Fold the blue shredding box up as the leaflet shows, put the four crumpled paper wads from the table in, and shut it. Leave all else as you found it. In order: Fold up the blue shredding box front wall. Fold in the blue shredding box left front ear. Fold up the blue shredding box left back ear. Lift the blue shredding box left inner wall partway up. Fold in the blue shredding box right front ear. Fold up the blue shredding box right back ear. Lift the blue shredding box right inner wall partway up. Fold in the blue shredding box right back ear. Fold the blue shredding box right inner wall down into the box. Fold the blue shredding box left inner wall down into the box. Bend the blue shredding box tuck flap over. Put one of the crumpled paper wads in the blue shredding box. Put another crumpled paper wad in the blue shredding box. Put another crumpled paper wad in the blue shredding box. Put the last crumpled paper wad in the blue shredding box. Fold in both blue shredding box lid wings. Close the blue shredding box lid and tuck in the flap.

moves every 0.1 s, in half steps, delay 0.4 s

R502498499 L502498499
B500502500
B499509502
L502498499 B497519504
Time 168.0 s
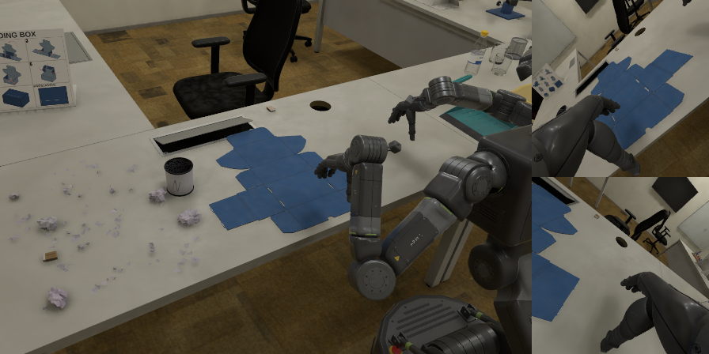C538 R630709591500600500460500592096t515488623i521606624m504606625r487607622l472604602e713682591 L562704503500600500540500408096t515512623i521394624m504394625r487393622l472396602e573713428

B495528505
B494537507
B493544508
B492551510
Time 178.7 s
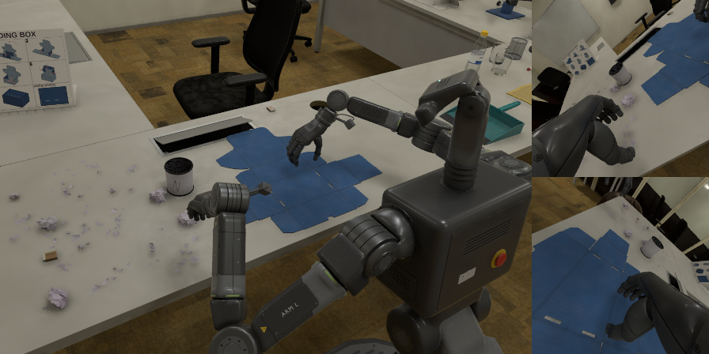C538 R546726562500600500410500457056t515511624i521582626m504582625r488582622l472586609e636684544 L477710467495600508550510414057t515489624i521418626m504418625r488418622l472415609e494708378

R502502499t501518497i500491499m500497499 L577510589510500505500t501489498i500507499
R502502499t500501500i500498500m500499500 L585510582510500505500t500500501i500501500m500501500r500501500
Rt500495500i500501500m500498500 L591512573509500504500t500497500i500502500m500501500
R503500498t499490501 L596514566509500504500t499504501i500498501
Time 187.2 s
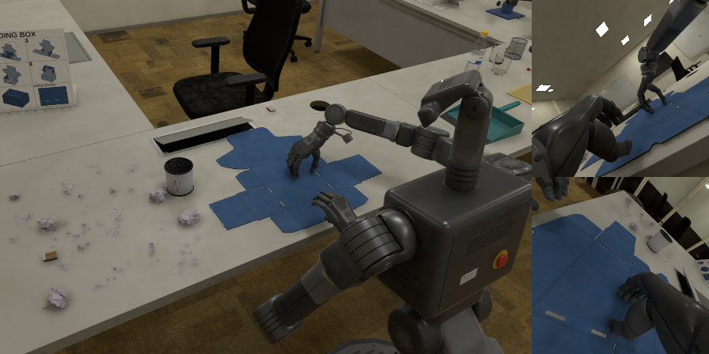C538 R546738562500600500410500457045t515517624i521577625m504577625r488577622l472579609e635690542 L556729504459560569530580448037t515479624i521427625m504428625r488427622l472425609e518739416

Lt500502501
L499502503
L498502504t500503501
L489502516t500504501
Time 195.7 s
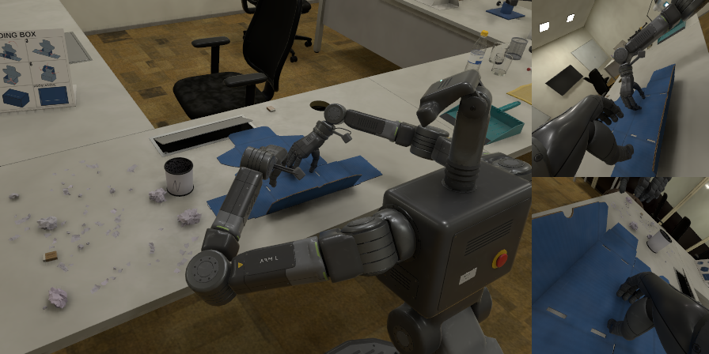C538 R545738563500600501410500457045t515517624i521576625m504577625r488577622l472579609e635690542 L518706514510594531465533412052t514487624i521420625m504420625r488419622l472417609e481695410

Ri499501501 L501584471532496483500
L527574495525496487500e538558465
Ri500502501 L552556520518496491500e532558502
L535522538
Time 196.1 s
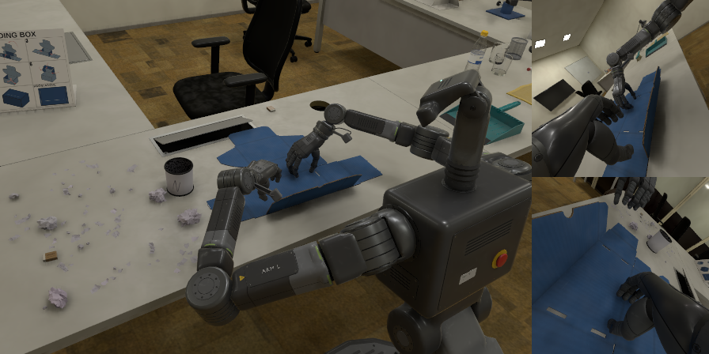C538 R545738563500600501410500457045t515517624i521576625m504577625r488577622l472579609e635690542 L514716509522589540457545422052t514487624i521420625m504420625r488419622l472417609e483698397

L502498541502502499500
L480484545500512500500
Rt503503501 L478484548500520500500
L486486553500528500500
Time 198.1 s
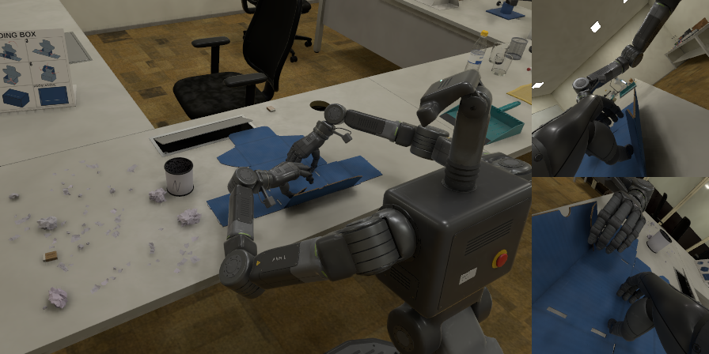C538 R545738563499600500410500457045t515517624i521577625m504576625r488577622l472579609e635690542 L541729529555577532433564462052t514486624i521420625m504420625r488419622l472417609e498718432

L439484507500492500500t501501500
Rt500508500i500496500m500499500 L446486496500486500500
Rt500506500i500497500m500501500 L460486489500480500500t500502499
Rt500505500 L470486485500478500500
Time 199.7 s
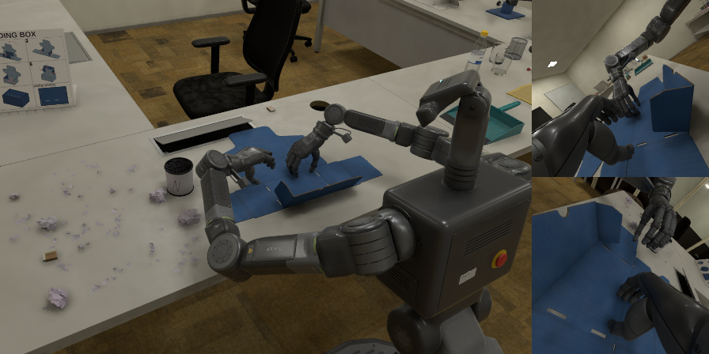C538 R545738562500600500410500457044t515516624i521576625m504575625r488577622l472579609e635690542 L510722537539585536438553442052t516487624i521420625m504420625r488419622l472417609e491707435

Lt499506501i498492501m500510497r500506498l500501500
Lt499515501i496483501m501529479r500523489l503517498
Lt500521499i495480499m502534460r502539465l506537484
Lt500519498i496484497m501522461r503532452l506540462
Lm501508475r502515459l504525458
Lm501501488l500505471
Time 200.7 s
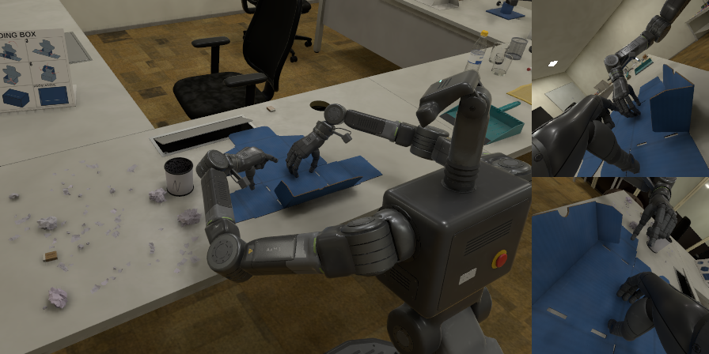C538 R545738562500600500410500457044t515517624i521576625m504576625r488577622l472579609e635690542 L510722537539585536438553442071t515511623i515395624m506456581r490460573l479462574e491707434

Lt500499500i500502501
L497504507497500502500t500494502i500512502
L488512514492498507500t500489501i500517498
L480516521490498511500t500486501i500514497
L479516522488496512500t500488498i500510489
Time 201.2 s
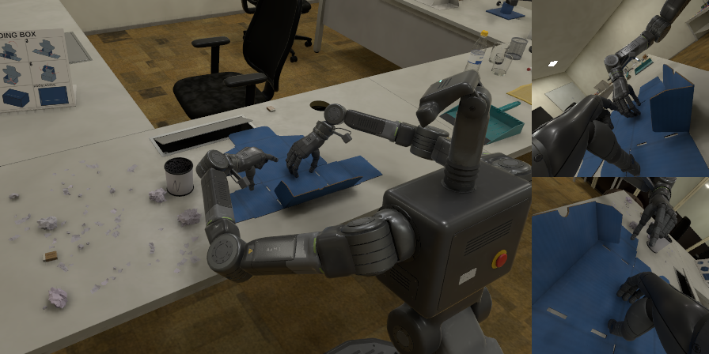C538 R545738562500600500410500457044t515517624i521576625m504576625r488577622l472579609e635690542 L510722537539585536438553442072t515513623i515395624m506456574r490460566l479461560e491707434

L479518522488496512500t500491493i501511484
L480518521488496512500t501489486i500504492
L480518521488496512500t501490484i500503493
L481516523488496512500t500492497i500504497m500500499r500499499l500500499
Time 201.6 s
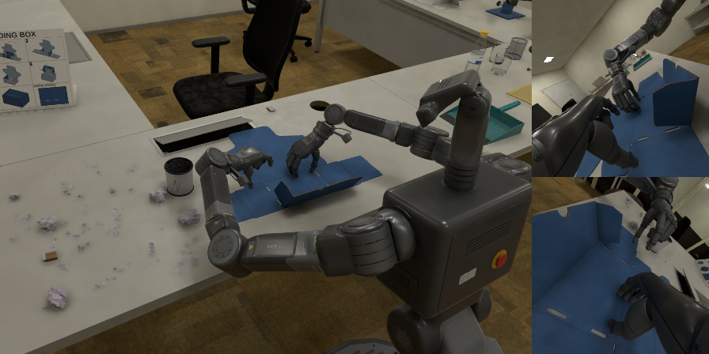C538 R545738562500600500410500457044t515517624i521576625m504576625r488577622l472579609e635690542 L507724539535588533436548439053t515501625i515412623m506456574r490460566l479461560e491705438

L480516524488498512500t500490503i502513494m500500497r500500497l500500497
L481516523488498512500t500499497i500500499m500501500r500499500l501500500
L480518521489496513500t500496494i500502500m500501500r500500499l501500500
L480518521491496512500t500504495i499494502m500500502r500500502l500500501
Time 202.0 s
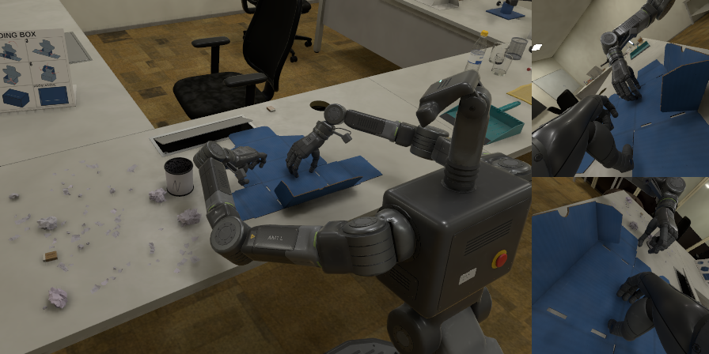C538 R545738562500600500410500457044t515517624i521576625m504576625r488577622l472579609e635690542 L503729543527593526435537434034t516487612i516420610m506456574r490460566l479461560e492701444

L480518521490496511500t500503498r500500501l500500501
L479518522488496512500
L485522518492498510500
L494530509i500499500
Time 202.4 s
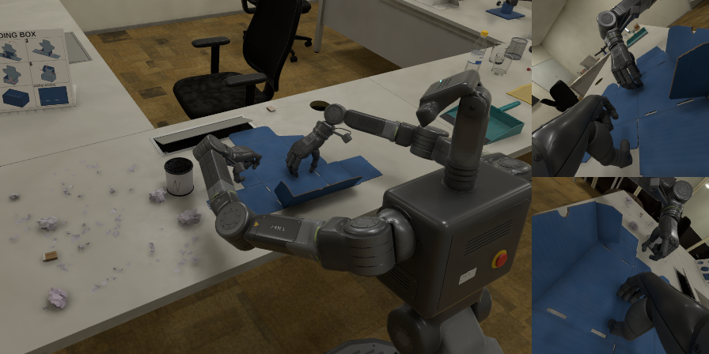C538 R545738562500600500410500457044t515517624i521576625m504576625r488577622l472579609e635690542 L498733548518597518434526430024t516481609i516426607m506457573r490460565l479461559e494697452

L501532502
L504526502
L514516508
L529508513
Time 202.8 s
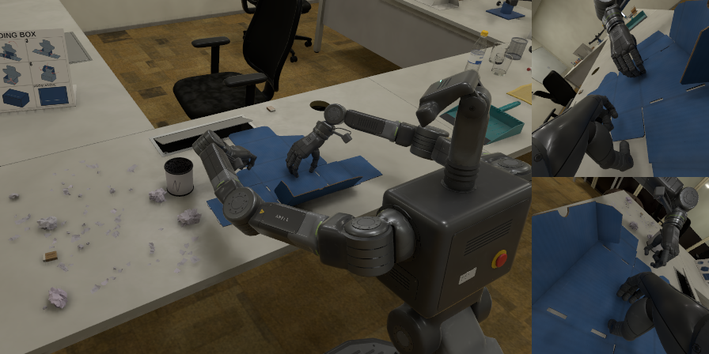C538 R545738562500600500410500457044t515517624i521576625m504576625r488577622l472579609e635690542 L493737552511599512434516427029t516483607i516423608m506456574r490460566l479461560e499692460

L529504513
L517504508
hold
hold
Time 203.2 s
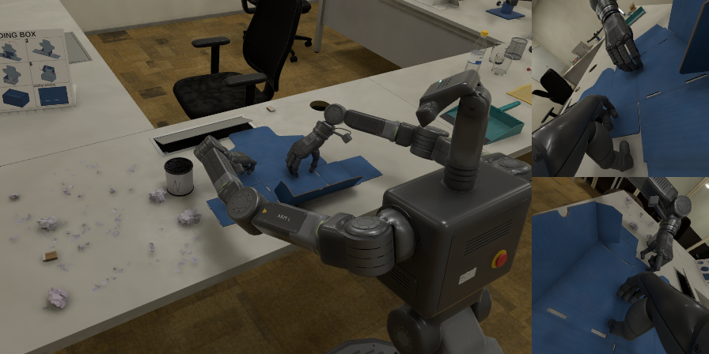C538 R545738562500600500410500457044t515517624i521576625m504576625r488577622l472579609e635690542 L494742553510599512434516427029t516484607i516422608m506456574r490460566l479461560e501694462

L510502505
L510498505
Rt501504500i501499500 L510496505t502498499
L510494505t502497499e497494499
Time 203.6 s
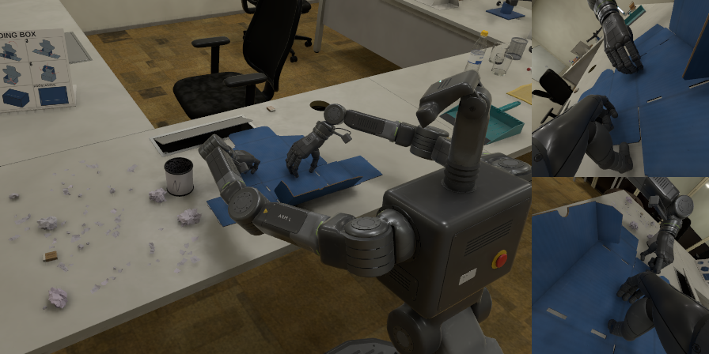C538 R545738562500600501410500457044t515516624i520575625m504575625r488577622l472579609e635690542 L497742554509599512434515427031t515485607i516422608m506456574r490460566l479461560e501694462

L512490504
Rt500505499 L512488504t502496499
Rt500506499i500498500 L512486504t502496498
L513484506t503495498
Rt500509499i500497500m500499500 L513482506502500496500t503495497
Rt500510499 L515482505504500495500
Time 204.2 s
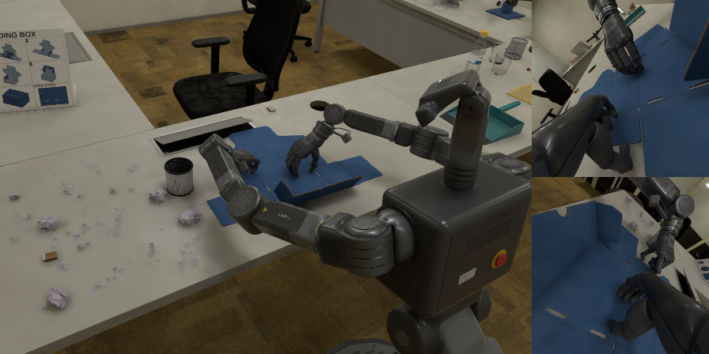C538 R545738563500600501410500457044t515516624i521575625m504575625r488577622l472579609e635690542 L497741554510599512433515427032t515486608i516422608m506456574r490460566l479461560e501693462

Ri500497500 L516482507506500494500t503496497
L519482507506500491500
Rt500509500 L519482507508500490500
Rt500508500i500499500 L519482507508500490500
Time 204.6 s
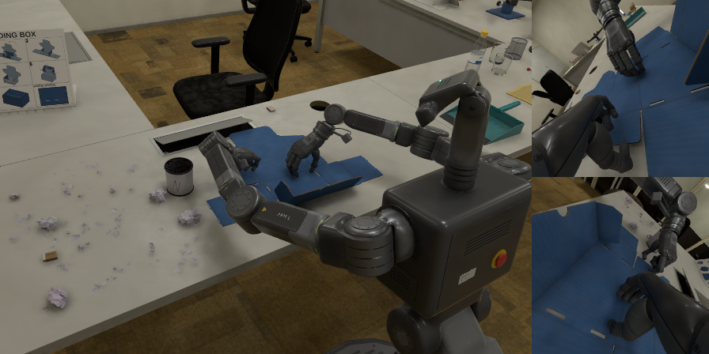C538 R545738563500600500410500457044t515516624i521575625m504575625r488577622l472579609e635690542 L497739554510599512433516427030t515485608i516422608m506456574r490460566l479461560e500693462

Rt500507500m500501500 L521484508511498491500
Rt500505500 L522486510510498489500t503499499
Rt500504500i500500501 L524488509510498489500
Rt500503500m500501501 L525488510512498488500t503501500
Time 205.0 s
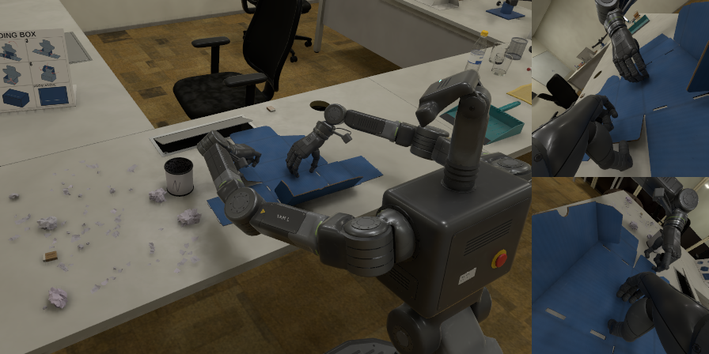C538 R545738563500600500410500457043t515516624i521574624m504574625r488577622l472579609e635690542 L498735555515598517434522428028t515483606i516422608m506456574r490460566l479461560e499693460

Ri500501501 L525492510512498488500
L525494510510498489500t502502500
L527496509508498493500t502503501
Rt500503500m500501500 L528498511503496498500t502504501
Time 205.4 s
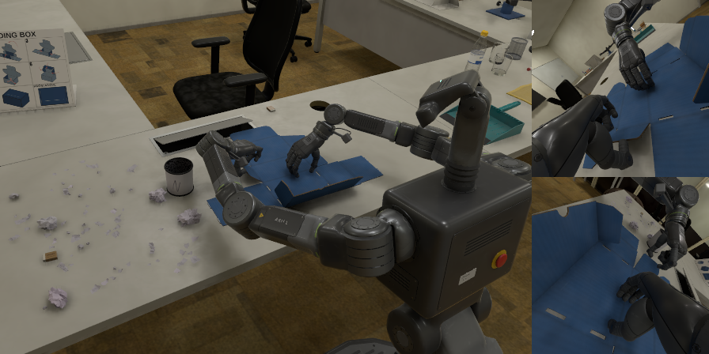C538 R545738562500600501410500457043t515517624i521574624m504575624r488577622l472579609e635690542 L500731556520595524437531429027t516481606i516422608m506456574r490460566l479461560e498695458

Rt500502500 L529502513
L529504513501496497500t502504501
L529506513t502504501
L528510511499498498500
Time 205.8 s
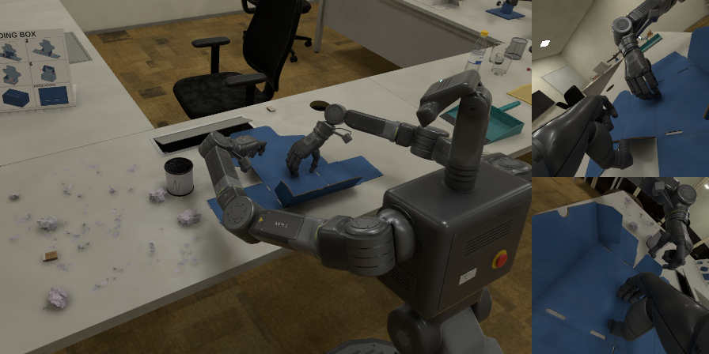C538 R545738562499600500410500457043t515516624i520574625m504575625r488577622l472579609e635690542 L504727558526592531440540431027t516481606i516422608m506456574r490460566l479461560e498697457

Rt500503500 L520512509500498500500t502505501
hold
L503512498t501507501
hold
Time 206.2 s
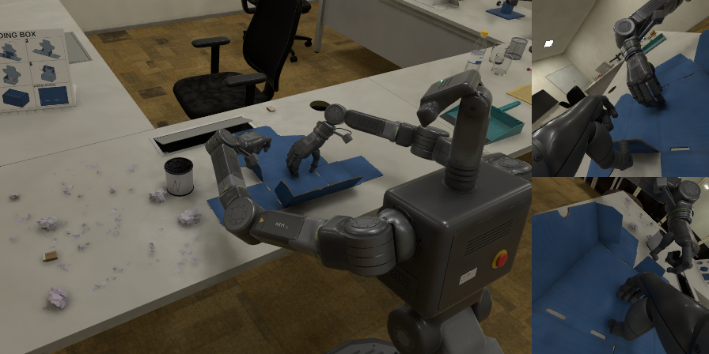C538 R545738562499600500410499457043t515517624i520574625m504576625r488577622l472579609e635690542 L508725561526591532442541430028t516482606i516422608m506456574r490460566l479461560e499698457

hold
Lt501507500
L504514500
L512516504t500508500
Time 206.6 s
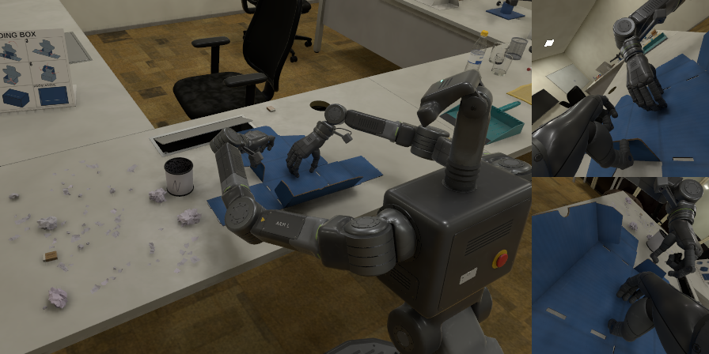C538 R545738563499600500410499457043t515517624i520574625m504576625r488577622l472579609e635690542 L511725562525591532442541429027t517482607i516422608m506456574r490460566l479461560e499698457

L522520513
L531528516500498500500
L535534519500494500500e512514504
Rt500504500 L533524524502492499500e512510509
L527526526502492499500t500500499
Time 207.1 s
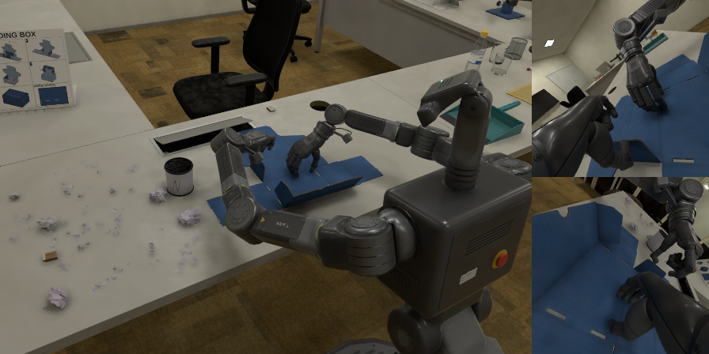C538 R545738562499600500410499457043t515517624i520574625m504576625r488577622l472579609e635690542 L511724562525591532443541429028t517483607i516422608m506456574r490460566l479461560e500699458

L523532526500494500500t500499498
L517532525500496500500t500498498
L511528519500496500500t500498498
L505522511t499498498
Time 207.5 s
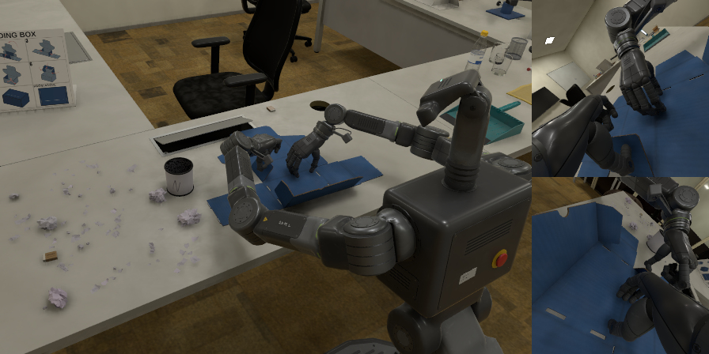C538 R545738563499600500410499457043t515516624i521574625m504576625r488577622l472579609e635690542 L518730566524591532445540427035t516489608i516422608m506456574r490460566l479461560e502701459

L502512503
L500500500t499499498
L491482494500502500500
L479462489500506500500
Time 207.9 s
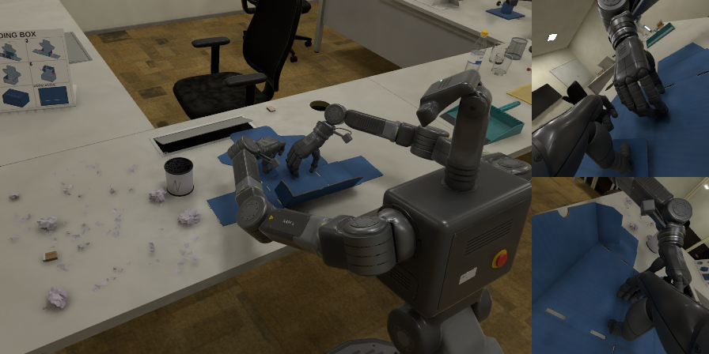C538 R545738563499600500410499457043t515517624i521574625m504576625r488577622l472579609e635690542 L521736571523591533448540425032t516486607i516422608m506456574r490460566l479461560e507702463

L465456481502508499500
L454464474500508500500t500502499
L449478470500508500500
L451484474500508500500t500502500
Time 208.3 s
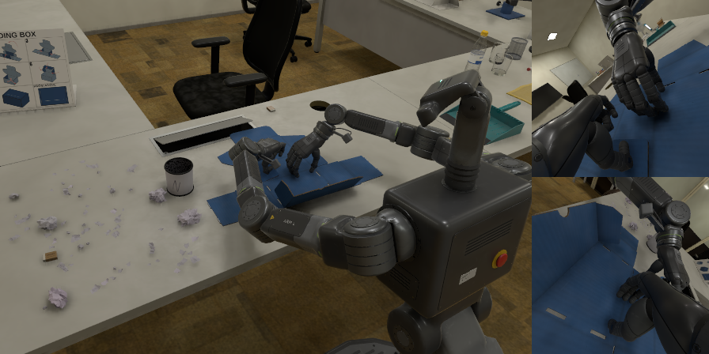C538 R545738563499600500410499457043t515517624i521574625m504576625r488577622l472579609e635690542 L521736571523592533447540425029t516483606i516422608m506456574r490460566l479461560e507702463

L451468474
L448446473500504500500t500501500
L434456465
L423484453e471476483
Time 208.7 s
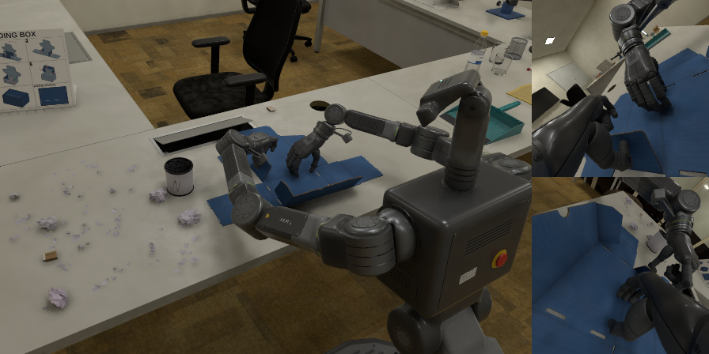C538 R545738563499600500410499457043t515517624i521574625m504576625r488577622l472579609e635690542 L512729567525591532443540428029t515483606i516422608m506456574r490460566l479461560e503698462

L424506441495502503500
L434512430492504507500
L449520421489508509500
L461526416487508510500
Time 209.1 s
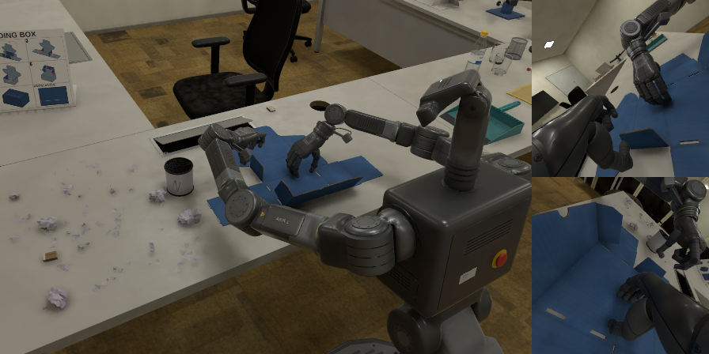C538 R545738563499600500410499457043t515517624i521574625m504576625r488577622l472579609e635690542 L501721560526591532441541430030t515484607i516422608m506456574r490460566l479461560e499694459

L465528411487510513500
L468528412487510513500
L469526414486510511500
L469530418487508510500e477500444
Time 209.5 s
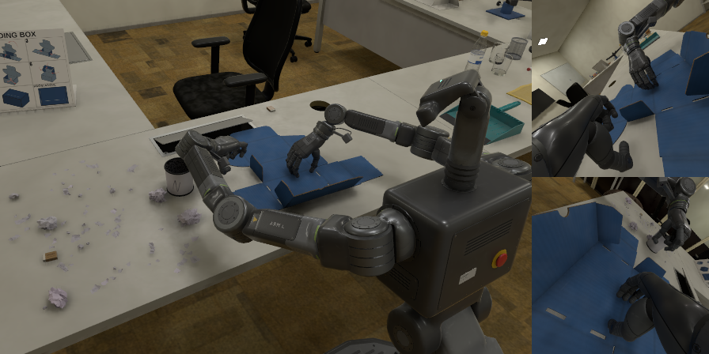C538 R545738563499600500410499457043t515517624i521574625m504576625r488577622l472579609e635690542 L486723546523594527438535430030t515484607i516422608m506456574r490460566l479461560e492693451

L477550435489506509500e486506454
L487566456492504507500
L497556480
L503532498
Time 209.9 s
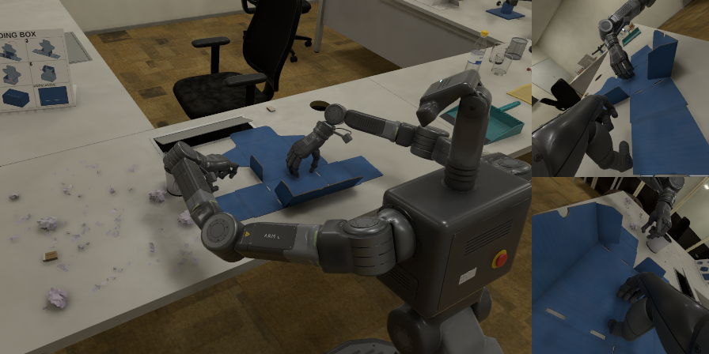C538 R545738562499600500410499457043t515517624i521574625m504576625r488577622l472579609e635690542 L479730527516597517430523432030t515484607i516422608m506456574r490460566l479461560e486695438

L515512510
Rt500503500 L523502512
L520502509t501500500
hold
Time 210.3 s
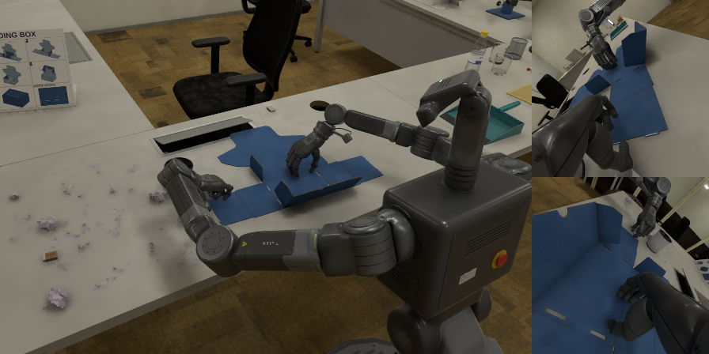C538 R545738562499600500410499457043t515516624i521574625m504576625r488577622l472579609e635690542 L475741517511599511427516433030t515484607i516422608m506456574r490460566l479461560e485698431

hold
Rt500505500i500501500
Rt500506500 Lt502498500
L510500505t503498500
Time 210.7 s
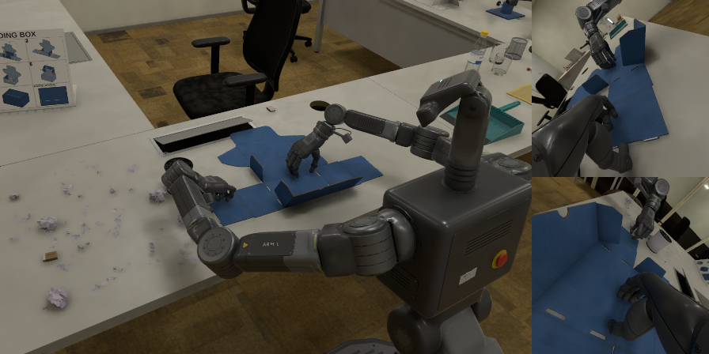C538 R545738562499600500410499457044t515516624i520574625m504576625r488577622l472579609e635690542 L477742518511599511427515433031t514485607i516422608m506456574r490460566l479461560e485699431

Rt500507500m500499500 L511498507
Rt500508500i500499500 L511496507t503498499
L512494504t503497499
L512490504t502496498
Rt501507500i500500501 L510486505
L511484507
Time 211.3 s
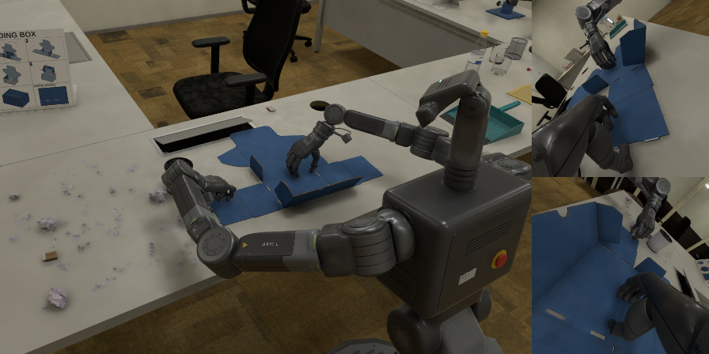C538 R545738562500600501410500457044t515516624i520574625m504576625r488577622l472579609e635690542 L477742518511599511427515433032t515486608i516422608m506456574r490460566l479461560e485698431

Rt501506500 L512482509
Rt500505499i500502500 L512480509t501495497
Rt500504500m500501500 L513478511
L515476510t500495497
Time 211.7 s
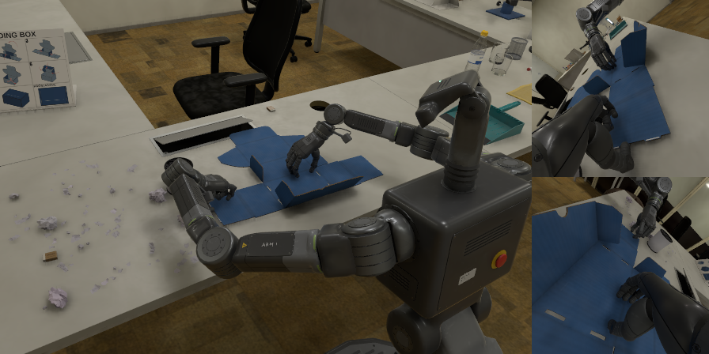C538 R545738562500600501410500457043t515516624i521573625m504575625r488577622l472579609e635690542 L477740518511599511427515433031t517486608i516422608m506456574r490460566l479461560e485698431

L518476510t500495497
Rt501506500i500501501 L519476512
Rt501507500m500500501 L522476513t499496498
L523478514
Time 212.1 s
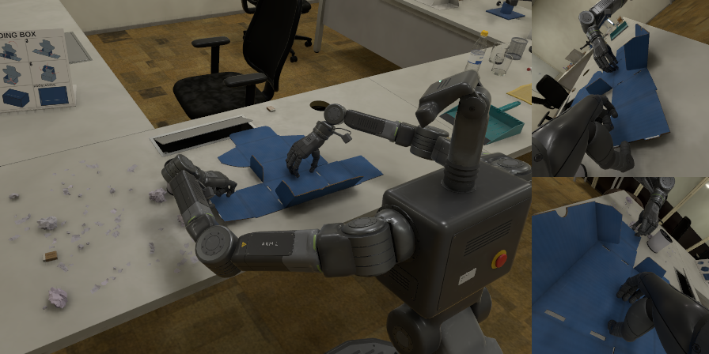C538 R545738562500600501410500457043t515515624i521573624m504575625r488577622l472579609e635690542 L478737518511599511427515433030t517485607i516422608m506456574r490460566l479461560e485697430

Rt501506500 L524478516t499497498
L527480517
Rt501505500i501502500m500501500 L527482517
Rt501504500i501503500 L520492514
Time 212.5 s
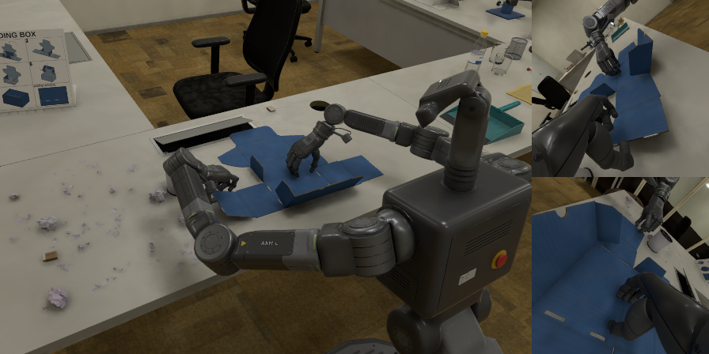C538 R545738562500600501410500457043t514515624i520572625m504575625r488577622l472579609e635690542 L479732518511599511427515433029t517483606i516422608m506456574r490460566l479461560e484696430

Lt499498499
Lt498499499
hold
Rt501505500i500501501 L509508506501502497500t498500499
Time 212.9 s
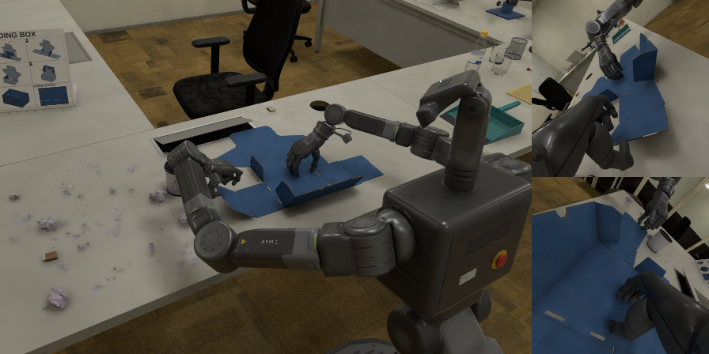C538 R545738562500600501410500457043t514516624i521573625m504575625r488577622l472579609e635690542 L482727520511599511427515433028t517482606i516422608m506456574r490460566l479461560e484694431

Rt501506500 L497518499505500492500
L484528489512498488500
Rt501505500 L477540486516498483500e503522477
Rt501504500i500502500 L477544486516500483500
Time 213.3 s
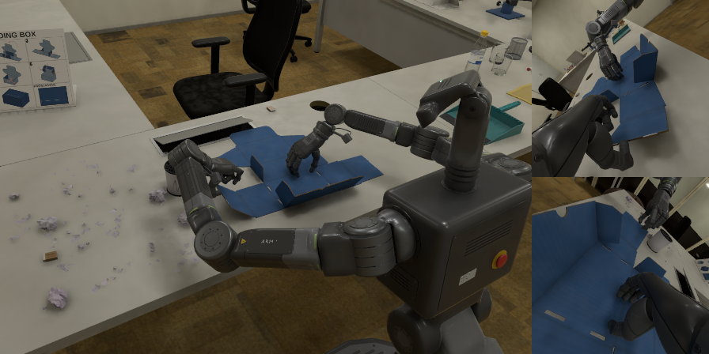C538 R545738562500600501410500457044t514516624i521573624m504576625r488577622l472579609e635690542 L482727520511599510427515433028t516483606i516422608m506456574r490460566l479461560e484694431

L478546487510500489500t500501500
Rt501503500 L484544489
L498532497t501502501
Rt501504500 L516516507
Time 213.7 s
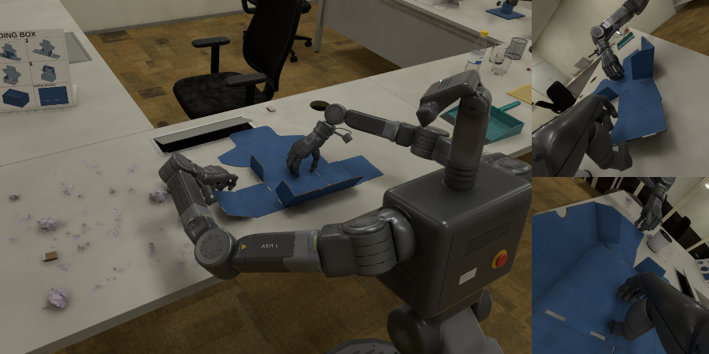C538 R545738563500600501410500457044t515516624i521573625m504576625r488577622l472579609e635690542 L479733518519596518429527435028t515482606i516422608m506456574r490460566l479461560e484697428

Rt501506500i500500501 L536502520
Rt501507500m500499501 L548494525
Rm500499500 L537480519
Rt501506500i500501500 L520462509
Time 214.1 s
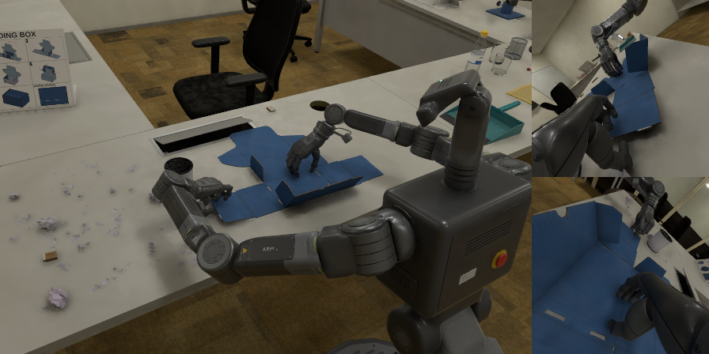C538 R545738563500600501410500457044t515516624i521573625m504576625r488577622l472579609e635690542 L477741516523595521430531435029t515483607i516422608m506456574r490460566l479461560e486701428

Rt500505500i500502500 L521438511
Rm500501500 L531420516e488472503
Rt500504500 L546408526
L555410530
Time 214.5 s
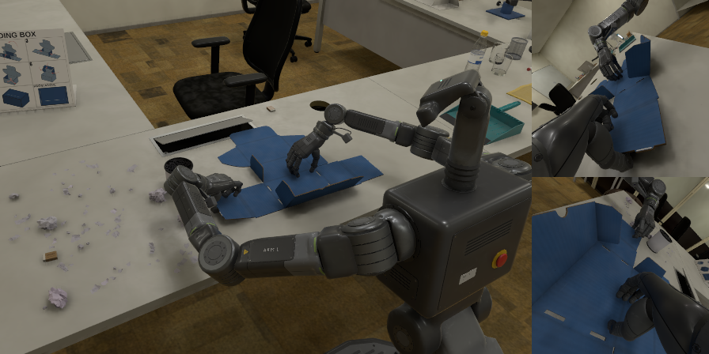C538 R545738562500600500410500457043t515515624i521573625m504575625r488577622l472579609e635690542 L484738520522595521430530435030t516484607i516422608m506456574r490460566l479461560e486702428

Ri500502501 L553428529
L545448524
L542460523t501499499
L542464523
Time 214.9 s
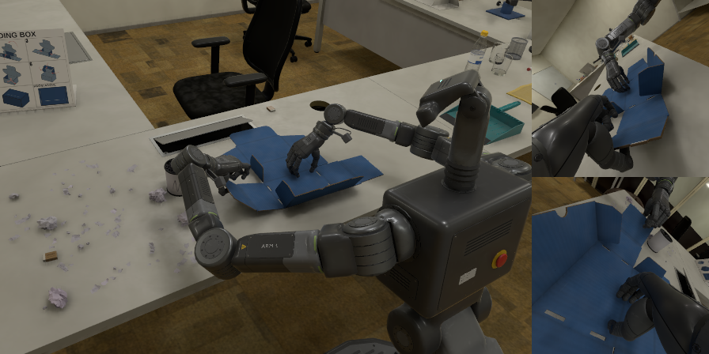C538 R545738563500600501410500457043t515516624i521573625m504575625r488577622l472579609e635690542 L491722524522595521430530435030t516484607i516422608m506456574r490460566l479461560e484697429

Rt500503500 L544468522502500499500
Ri500503500 L547472523502500496500
L548474525504500495500e504494518
L554478528504500495500
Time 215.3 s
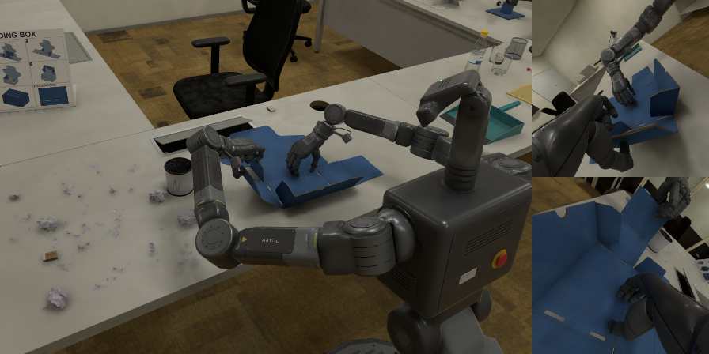C538 R545738562500600501410500457044t515515624i521573625m504576625r488577622l472579609e635690542 L500711529522595521430531435029t516484607i516422608m506456574r490460566l479461560e484694433

Rt501505500i500502501 L568482536503500493500
Rt501508500i500501501m500499501 L572486538505498492500t500500499
Rm500499500 L531494516502498496500l500501499
L476498487l500501499
